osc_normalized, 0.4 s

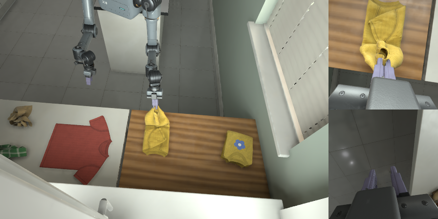R 455 -30 880, 23 -8 -97, 89 42 18, 34. L 449 506 941, 36 25 -90, 37 -92 -10, 5. Base. Camera 1114 852 2093, -49 -21 -84, -46 89 5

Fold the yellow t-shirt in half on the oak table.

[0.000, 0.000, 0.000, 0.000, 0.000, 0.000, 0.28, -0.007, -0.001, 0.000, 0.006, -0.003, 0.000, 0.85, -0.002, -0.001, 0.000]
